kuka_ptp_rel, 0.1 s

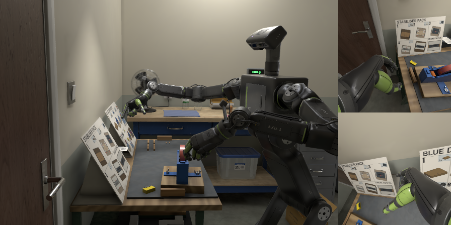R joints 59 67 -49 77 105 -54 40, 589 -371 264, 13 80 -59, 92 -31 -22, 72, tips 15 -12 123, 15 106 124, 6 44 74, -10 40 66, -21 39 60. L joints 40 70 -39 116 81 -52 44, 467 225 217, -5 -54 -84, -100 7 2, 40, tips 15 -20 124, 24 -74 125, 6 -74 125, -10 -40 66, -21 -39 60. Torso joints 475. Base. Camera 879 1227 556, -29 -94 -17, -96 29 2

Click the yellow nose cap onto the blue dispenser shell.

R: PTP_REL {A1 -0.02, A2 -0.01, A3 0.02, A4 -0.10, A5 0.07, A6 -0.02, A7 -0.11}
R: GRIP(71.7)
L: PTP_REL {A1 0.11, A2 -0.08, A3 -0.03, A4 0.00, A5 -0.06, A6 -0.20, A7 0.12}
L: GRIP(39.9)
SET_base({forward 5.4, left 27.4, turn_left 2.76})
